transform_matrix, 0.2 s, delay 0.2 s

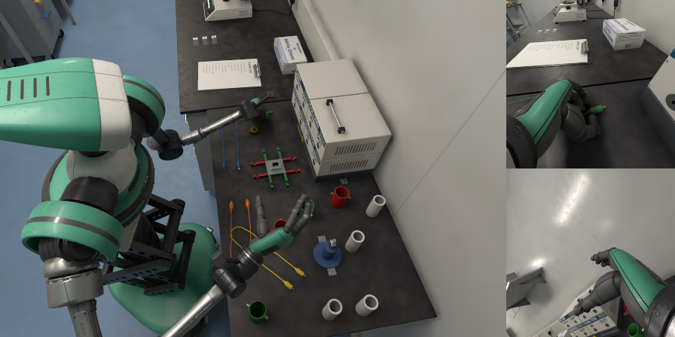R 503 -68 342, 8 98 16, 92 -14 37, 96, tips 15 -12 123, 21 106 124, 4 106 125, -13 107 122, -28 104 102. L 438 558 0, 50 22 -84, 41 -91 0, 13, tips 17 -27 106, 17 -67 107, 7 -43 74, -10 -40 66, -21 -39 60. Base. Camera 474 -457 1016, -5 58 -82, 100 9 -1
right matrix: -0.390 0.917 0.080 0.503 -0.116 -0.136 0.984 -0.068 0.913 0.375 0.159 0.342; gripper: 0.096; thumb: 0.015 -0.012 0.123; index: 0.021 0.106 0.124; middle: 0.004 0.106 0.125; ring: -0.013 0.107 0.122; little: -0.028 0.104 0.102
left matrix: 0.763 0.413 0.497 0.438 0.348 -0.911 0.222 0.558 0.544 0.004 -0.839 0.000; gripper: 0.013; thumb: 0.017 -0.027 0.106; index: 0.017 -0.067 0.107; middle: 0.007 -0.043 0.074; ring: -0.010 -0.040 0.066; little: -0.021 -0.039 0.060
base: 0.000 0.000 0.000

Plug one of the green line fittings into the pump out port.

left matrix: 0.768 0.413 0.489 0.444 0.349 -0.911 0.221 0.559 0.537 0.001 -0.844 -0.002; thumb: 0.017 -0.026 0.106; middle: 0.007 -0.043 0.073; ring: -0.010 -0.041 0.066
